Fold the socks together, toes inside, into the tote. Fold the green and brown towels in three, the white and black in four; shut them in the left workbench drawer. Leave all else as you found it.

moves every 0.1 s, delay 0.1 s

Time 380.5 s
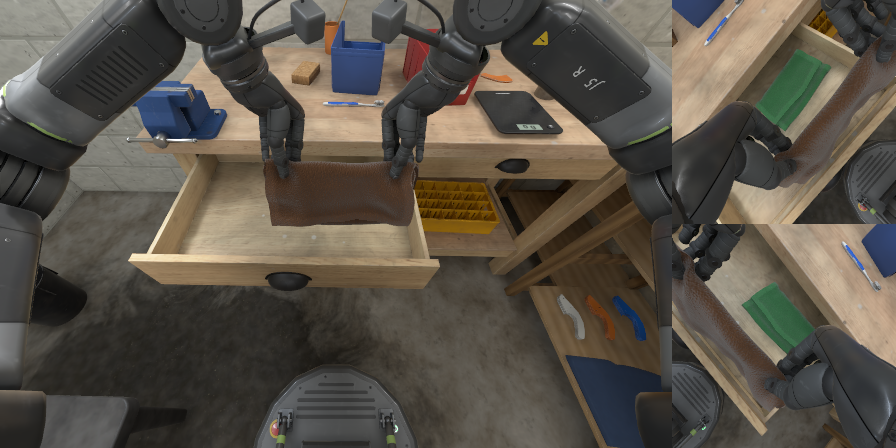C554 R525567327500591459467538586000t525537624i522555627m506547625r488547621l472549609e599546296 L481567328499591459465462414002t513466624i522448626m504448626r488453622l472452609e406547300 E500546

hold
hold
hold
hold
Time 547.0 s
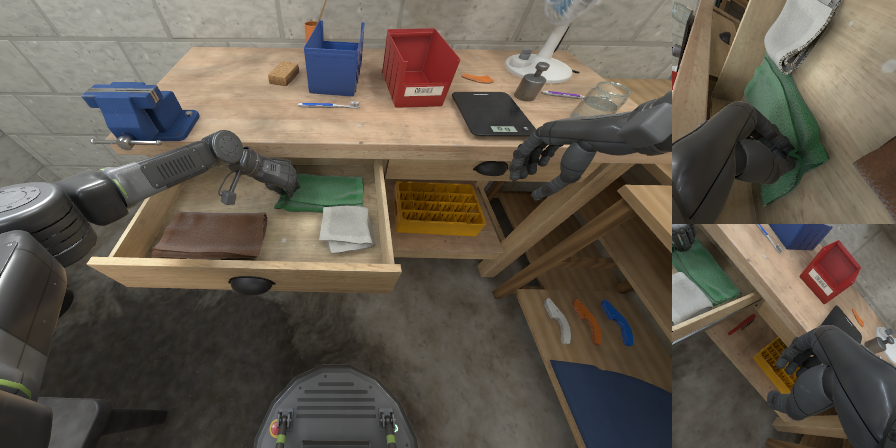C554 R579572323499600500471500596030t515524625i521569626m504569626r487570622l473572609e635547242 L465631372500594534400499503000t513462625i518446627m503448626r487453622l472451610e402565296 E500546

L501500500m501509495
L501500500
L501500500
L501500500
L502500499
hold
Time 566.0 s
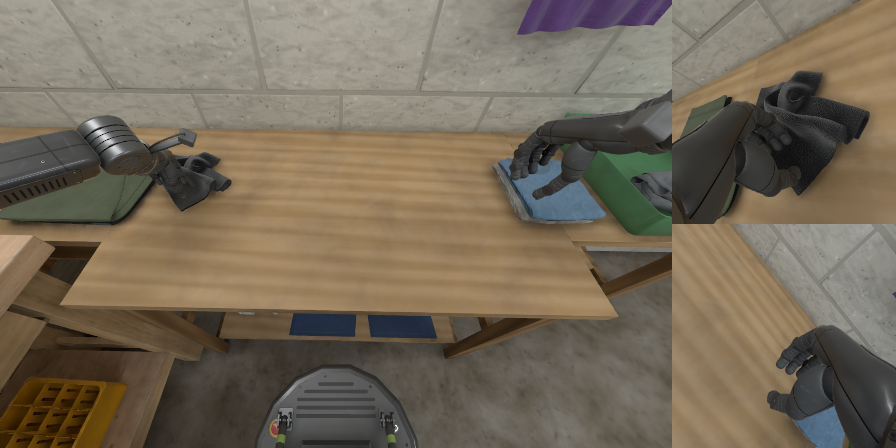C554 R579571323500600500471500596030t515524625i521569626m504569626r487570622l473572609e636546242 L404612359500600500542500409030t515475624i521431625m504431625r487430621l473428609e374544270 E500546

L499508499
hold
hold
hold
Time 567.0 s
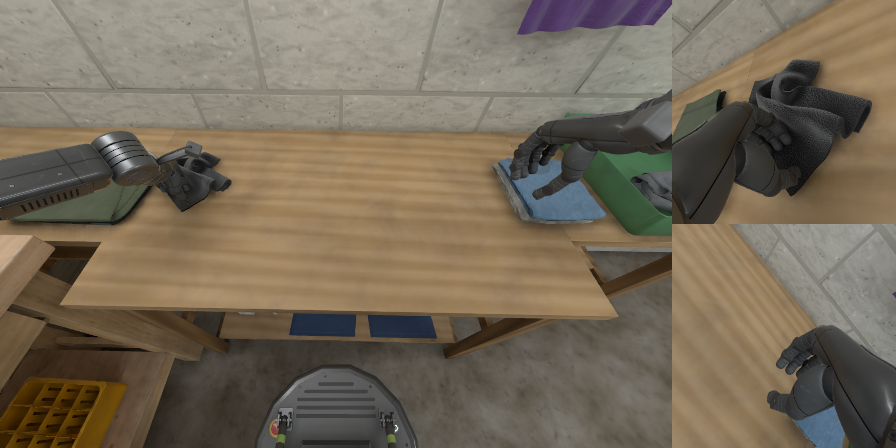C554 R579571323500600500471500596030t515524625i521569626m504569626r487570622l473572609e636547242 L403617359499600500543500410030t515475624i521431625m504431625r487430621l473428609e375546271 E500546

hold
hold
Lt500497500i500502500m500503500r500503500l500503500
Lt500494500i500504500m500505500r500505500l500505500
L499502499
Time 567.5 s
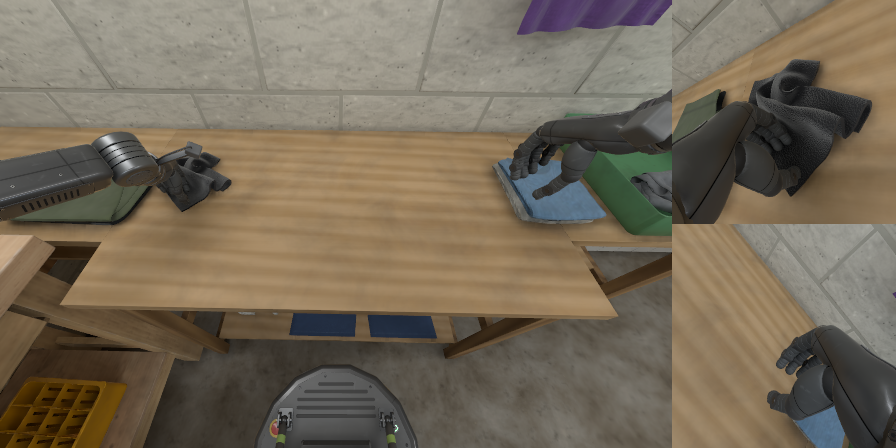C554 R579571323500600500471500596030t515524625i521569626m504569626r487570622l473572609e636547242 L403618359499600500543500410028t515475625i521432625m504432625r487431621l473429609e375546271 E500546

Lt500495500i500504500m500505500r500505500l500505500
Lt500495500i500504500m500505500r500505500l500505500
L500502499t500495500i500504500m500505500r500505500l500505500
Lt500494500i500504500m500505500r500505500l500505500
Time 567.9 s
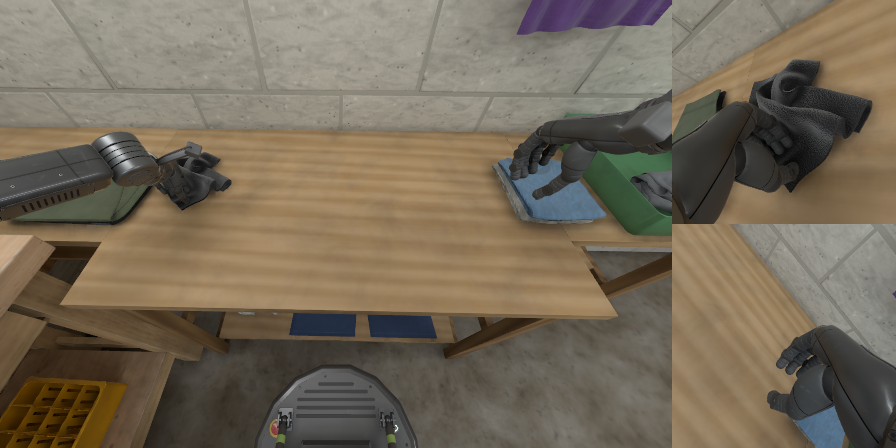C554 R579571323500600500471500596030t515524625i521569626m504569626r487570622l473572609e636547243 L403618360499600500543501410018t515470625i521436625m504438625r487438622l473436609e374546271 E500546

Lt500494499i500504500m500505500r500505500l500505500
Lt500494499i500504500m500505500r500505500l500505500
Lt500494500i500505500m500506500r500505500l500505500
L499502499t500496500i500505500m500506500r500505500l500505500
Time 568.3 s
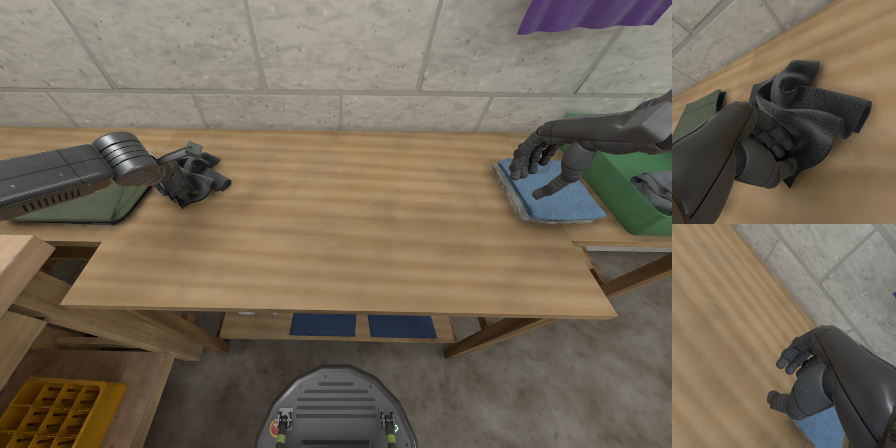C554 R579571323500600500471500596030t515524625i521569626m504569626r487570622l473572609e636547242 L403618360499600500543501410007t515464624i521441625m504443626r487444622l472442609e375546271 E500546

Lt500496500i500505500m500506500r500505500l500505500
Lt500494500i500506500m500506500r500505500l500505500
Li500507499m500506499r500505500l500505500
Lt500497499i500508499m500507499r500504500
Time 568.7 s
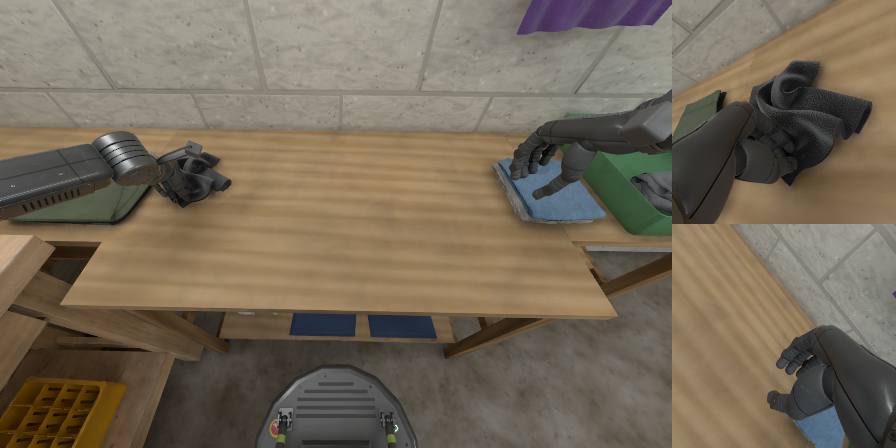C554 R579571323500600500471500596030t515524625i521569626m504569626r487570622l473572609e635547243 L403617360499600501543501410002t515463626i521444627m504447627r487450622l472448609e375546271 E500546

Lt501490497i500507498m500504498
Lt502479492i499513495m500507496
L500502498t503467487i499517493m501509495
Lt504465484i498519492m501510495
L499502499
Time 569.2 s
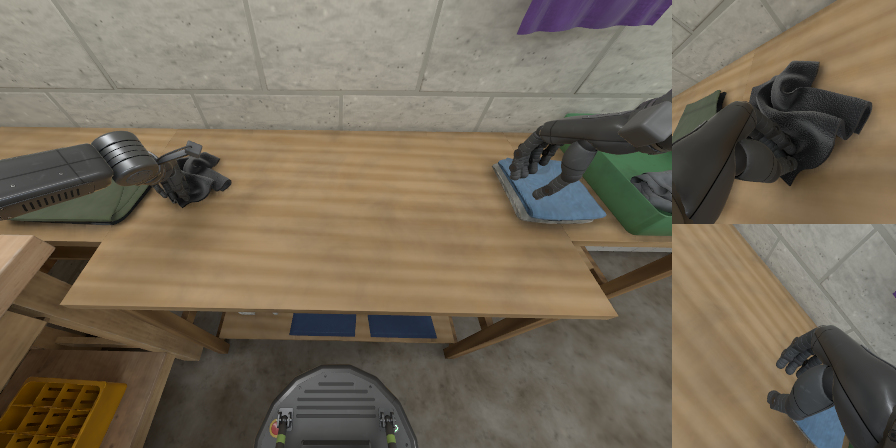C554 R579571323500600500471500596030t515524625i521569626m504569626r487570622l473572609e635547243 L403617360499600500543501410000t515463626i522446626m504449626r487453622l472451609e375546272 E500546

Li495515493
hold
L498502500i493511495
hold
hold
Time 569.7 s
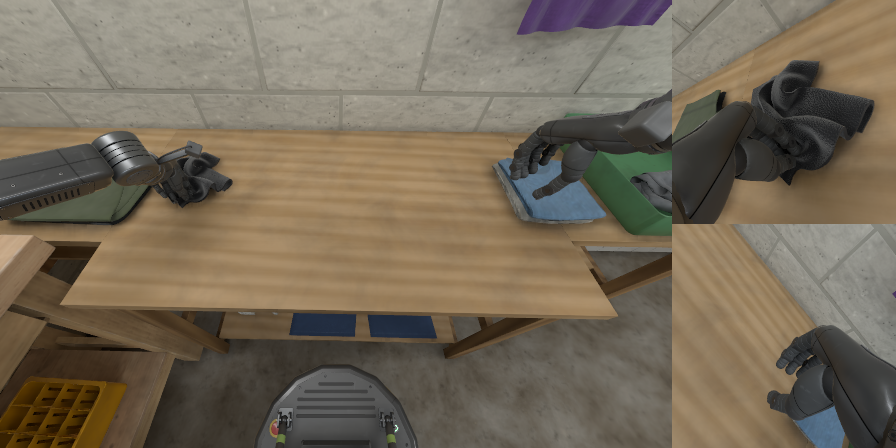C554 R579571323500600500471500596030t515524625i521569626m504569626r487570622l473572609e635547243 L403617360499600500543500410000t514460625i527451625m504449626r487453622l472451609e375546272 E500546

L498502500i495513494
hold
L498503500
L499502500
L499502501m501510495
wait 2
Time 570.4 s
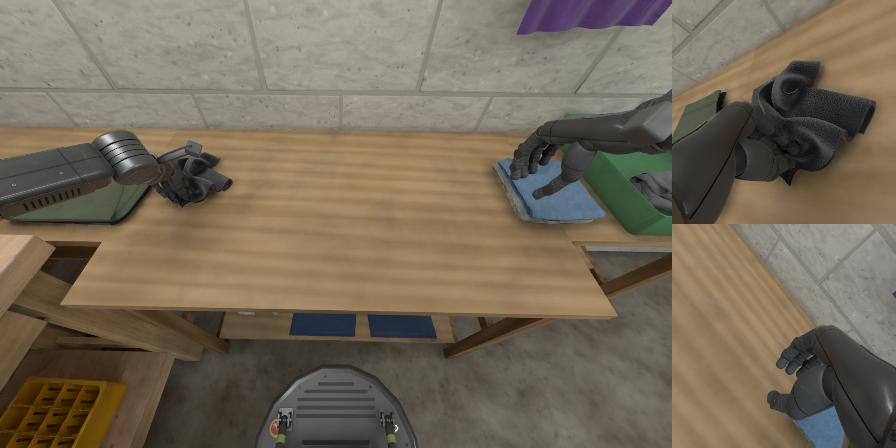C554 R579571323500600500471500596030t515524625i521569626m504569626r487570622l473572609e635547243 L402617360499600500543500410000t514460625i526451625m504449626r487453622l472451609e375546272 E500546

L498502500
hold
hold
L499502500
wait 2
L500496500500501500500
L501491500
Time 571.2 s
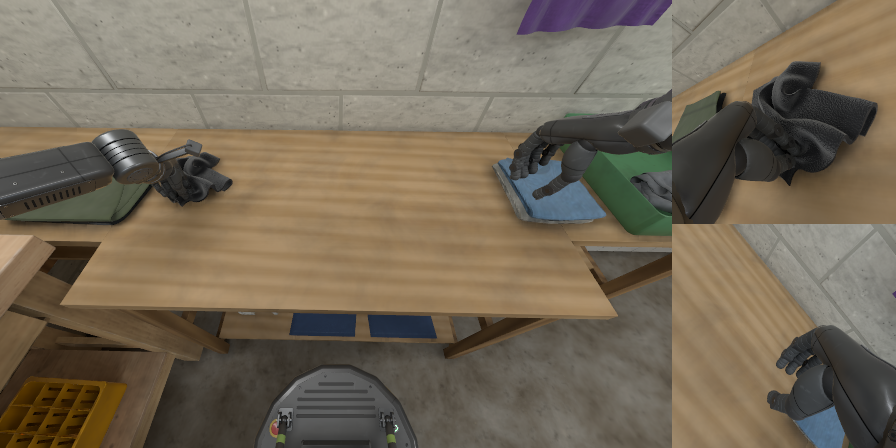C554 R579571323500600500471500596030t515524625i521569626m504569626r487570622l473572609e635547243 L402617361499600500543500410000t514460625i526451625m503449626r487453622l472451609e375546272 E500546

L502483501500502499500
L504476502500503499500
L505472502500503499500
L505473501500503500500
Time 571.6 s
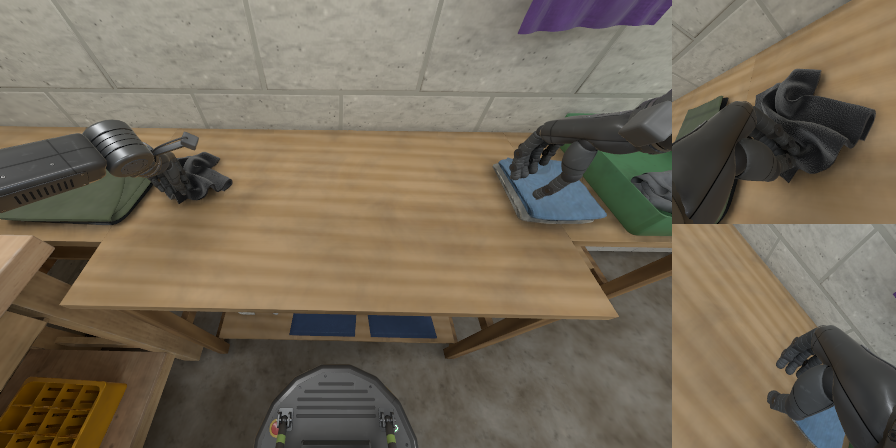C554 R579571322500600500471500596030t515524625i521569626m504569626r487570622l473572609e636546242 L403612361500600500541500409000t514460625i526451625m503449626r487453622l472451609e375545271 E500546

L504478501500502500500
L503484500500502500500
L502491500
hold
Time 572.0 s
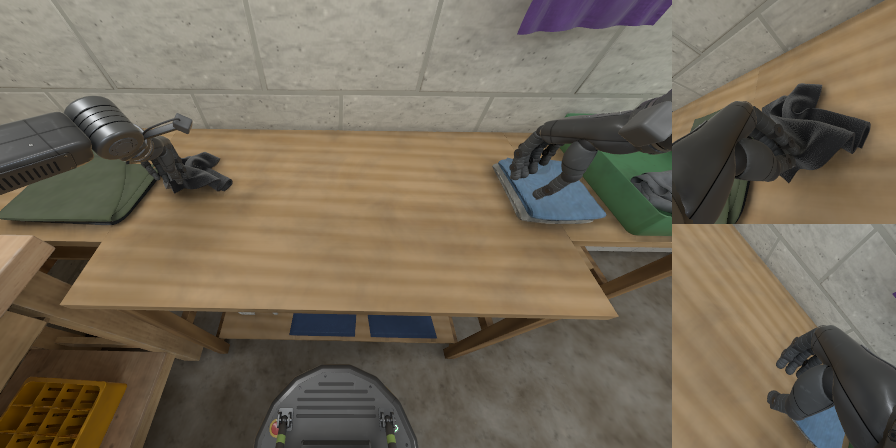C554 R579571323500600500471500596030t515524625i521569626m504569626r487570622l473572609e636546242 L405604362500600500538500407000t514460625i526451625m503449626r487453622l472451609e375543271 E500546

hold
R499499499499500502500t500498500i500502500m500502500r500501500l500502500 L500489501
R498500499499500504500t500495500i500505500m500505500r500505500l500505500 L501478504e503491503
R496501500498499507500 L504465506e504485503
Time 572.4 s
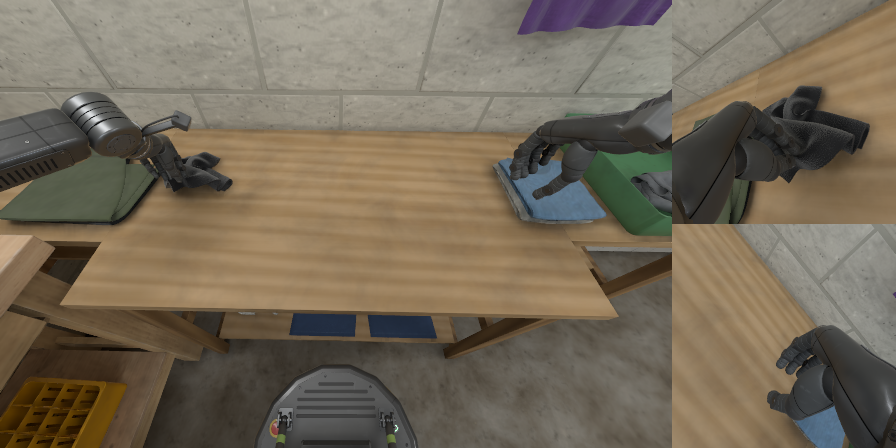C554 R579571322499600500471500596031t515524625i521569626m504570626r487570622l473572609e636546242 L405603362500600500537500407000t514460625i526451625m503449626r487453622l472451609e375542271 E500546

R494502501498499508500 L507459507
R493502502497499509500 L510456506
R491502502497499509500 L512456506
R490502502497499510500 L513457503
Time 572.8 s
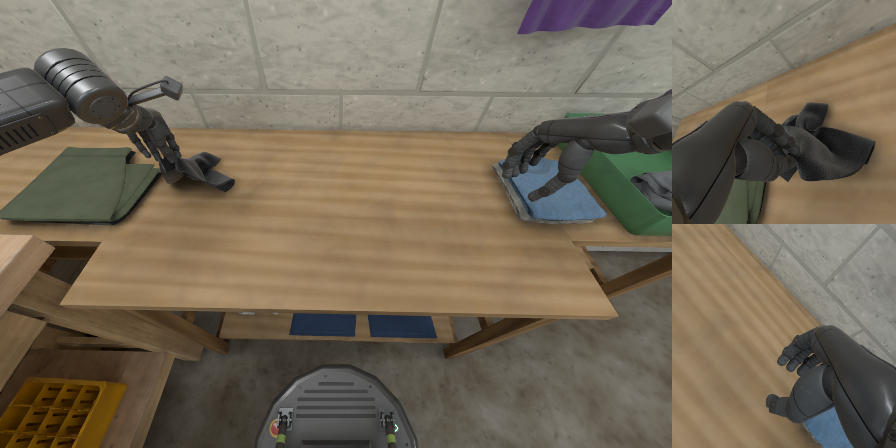C554 R577572323489599497470500595040t515519625i521574626m504574626r487575622l473577609e636547242 L407588365500600500537500407000t514460625i526451625m503449626r487453622l472451609e377537273 E500546

R489503502497499510500 L514459502501499500500
R488504502497499510500 L515461500e509482505
R486504503497499510500 L518462499502499500500e509481504
R485504504497499511500 L521463497503499500500
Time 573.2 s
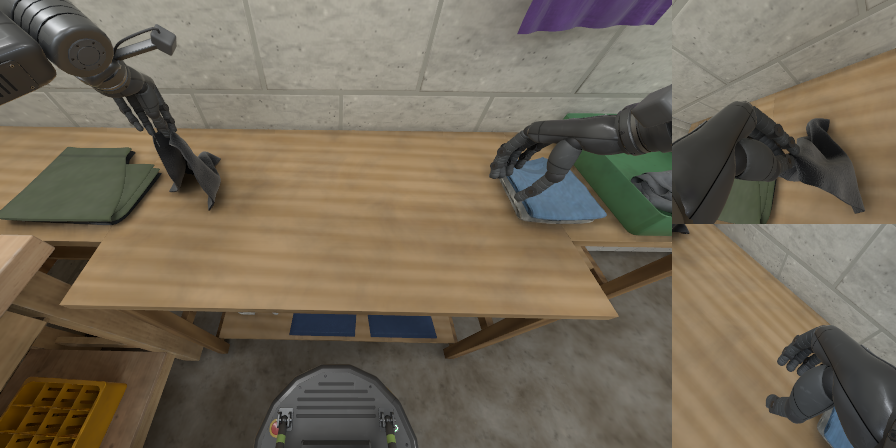C554 R572574324477597492469500595040t515519625i521574626m504574626r487575622l473577609e636548243 L413573366500600501538500408000t514460625i526451625m503449626r487453622l472451609e380531275 E500546

R482505505496499512500 L525463495505498500500
R481507505496499512500 L529464493505498500500
R479507506496499511500 L532465492505498500500
R478507506496499511500 L533468491505498499500
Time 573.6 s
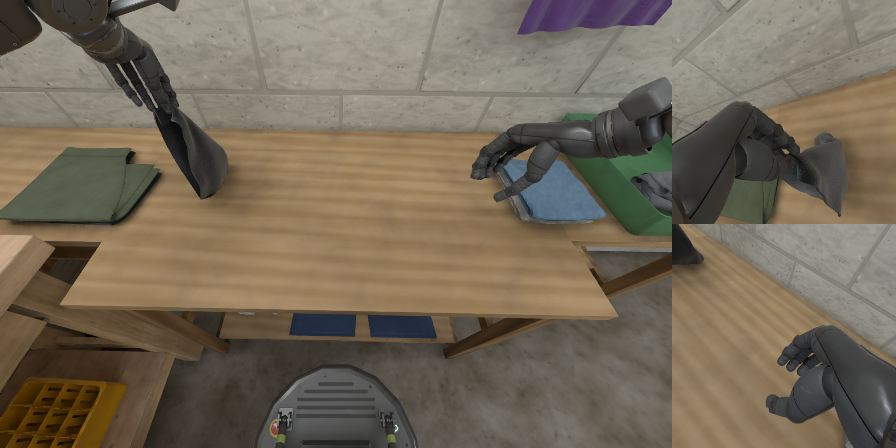C554 R565576326462592487468500595040t515519625i521574626m504574626r487575622l473577609e635549246 L422559365500600506540506409000t514460625i526451625m503449626r487453622l472451609e383525277 E500546

R478506507496499512500 L534471491505498499500e514481505
R478506506496499512500 L535475491505498500500
R478505505496499511500 L535478490504498500500
R477505505496499511500 L536480490504498500500
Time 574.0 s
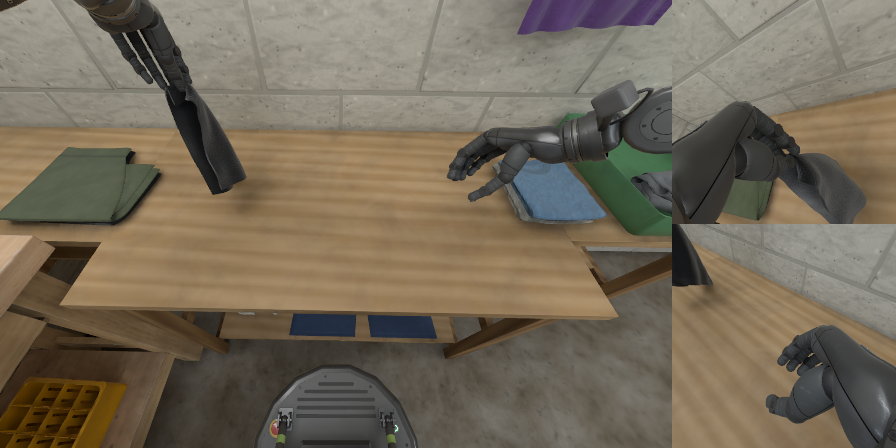C554 R556578329449584481466500594040t515519625i521574626m504574626r487575622l473577609e633550251 L435548362500599512543511410000t514460625i526451625m503448626r487453622l472451609e389518279 E500546

R477505505497499510500 L536482490504498499500
R477504505497499510500 L538483489504498499500
R477504505496499510500 L539483488504498499500e524482508
R477504505496499510500 L540485488504497500500
